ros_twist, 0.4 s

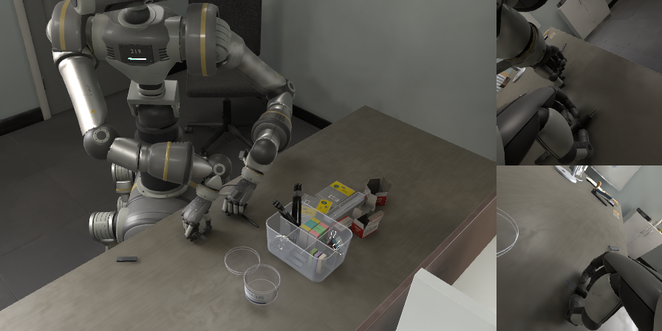R 480 181 747, 6 6 -100, 71 -70 0, 10, tips 15 23 90, 15 56 91, 5 36 62, -8 34 55, -18 33 50. L 377 277 747, 1 0 -100, -71 70 -1, 10, tips 14 -23 90, 15 -55 91, 5 -37 62, -8 -34 55, -18 -33 50. Camera 1443 305 1696, -81 0 -59, -1 100 2

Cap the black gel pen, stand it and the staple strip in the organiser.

right_twist: {linear: {x: 0.000, y: 0.000, z: -0.003}, angular: {x: 0.00, y: 0.00, z: 0.00}}
right_gripper: {position: 0.003}
right_thumb: {thumb_x: 0.001, thumb_y: 0.012, thumb_z: 0.003}
right_index: {index_x: 0.000, index_y: -0.014, index_z: 0.001}
right_middle: {middle_x: 0.000, middle_y: 0.000, middle_z: 0.000}
right_ring: {ring_x: 0.000, ring_y: 0.000, ring_z: 0.000}
right_little: {little_x: 0.000, little_y: 0.000, little_z: 0.000}
left_twist: {linear: {x: 0.000, y: 0.000, z: 0.000}, angular: {x: 0.00, y: 0.00, z: 0.00}}
left_gripper: {position: 0.003}
left_thumb: {thumb_x: 0.000, thumb_y: -0.013, thumb_z: 0.000}
left_index: {index_x: 0.000, index_y: 0.015, index_z: 0.000}
left_middle: {middle_x: 0.000, middle_y: 0.000, middle_z: 0.000}
left_ring: {ring_x: 0.000, ring_y: 0.000, ring_z: 0.000}
left_little: {little_x: 0.000, little_y: 0.000, little_z: 0.000}
